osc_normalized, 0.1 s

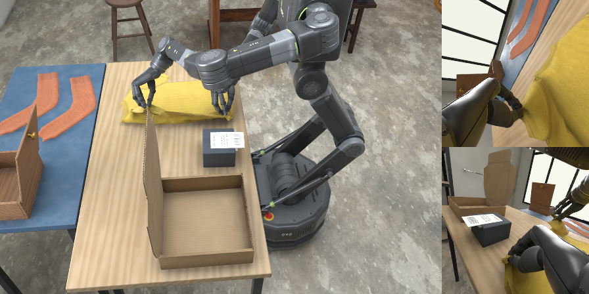R 282 114 54, 0 59 -81, 81 47 35, 0, tips 14 40 124, 21 49 125, 2 48 125, -12 47 121, -28 49 109. L 571 114 108, 0 50 -87, -100 -1 0, 0, tips 16 -36 125, 21 -50 125, 8 -50 125, -12 -47 122, -27 -49 109. Base. Camera 376 1269 1088, -5 -69 -73, -100 7 0

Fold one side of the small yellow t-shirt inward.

[0.000, 0.000, 0.000, 0.000, 0.000, 0.000, 1.00, 0.000, 0.000, 0.000, 0.000, 0.000, 0.000, 0.000, 0.000, 0.000, 0.000, 0.000, 0.000, 0.000, 0.000, 0.000, 0.000, 0.000, 0.000, 0.000, 0.000, 0.000, 1.00, 0.000, 0.000, 0.000, 0.000, 0.000, 0.000, 0.000, 0.000, 0.000, 0.000, 0.000, 0.000, 0.000, 0.000, 0.000, 0.000, 0.000, 0.000]
